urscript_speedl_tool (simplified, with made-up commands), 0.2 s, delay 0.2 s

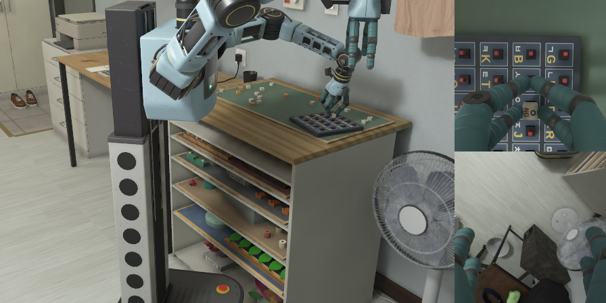R 291 239 1115, 0 100 0, 15 0 99, 112, tips 19 -66 131, 19 66 131, -19 66 131, -19 -66 131. L 381 575 1766, -14 94 31, 92 0 40, 0, tips 19 7 131, 19 -6 131, -19 -15 131, -19 16 131. Base. Camera 636, 0 39 92, 100 -1 0

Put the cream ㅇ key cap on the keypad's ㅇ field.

right: speedl(in_tool([0.000, 0.000, 0.000, 0.00, 0.00, 0.00]), a=5)
right: rq_move(0)
right: set_thumb([0.000, 0.000, 0.000])
right: set_index([0.000, 0.000, 0.000])
right: set_middle([0.000, 0.000, 0.000])
right: set_ring([0.000, 0.000, 0.000])
left: speedl(in_tool([-0.003, -0.002, 0.005, 0.00, 0.00, 0.00]), a=5)
left: rq_move(255)
left: set_thumb([0.000, 0.000, 0.000])
left: set_index([0.000, 0.000, 0.000])
left: set_middle([0.000, 0.000, 0.000])
left: set_ring([0.000, 0.000, 0.000])
set_base([0.000, 0.000, 0.00])
